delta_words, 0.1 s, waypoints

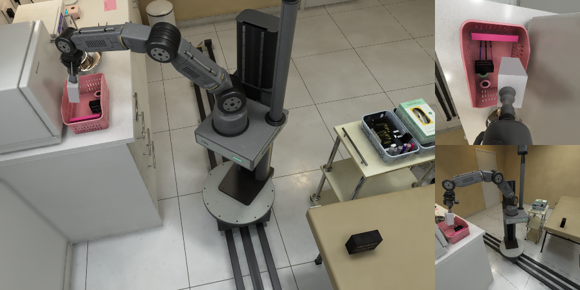R -612 861 984, -31 95 2, -84 -26 -48, 0. Base. Camera 1999, -4 80 60, 100 5 0

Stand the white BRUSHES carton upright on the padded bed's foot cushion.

R right 10 up 18 tipleft 2 B500500500
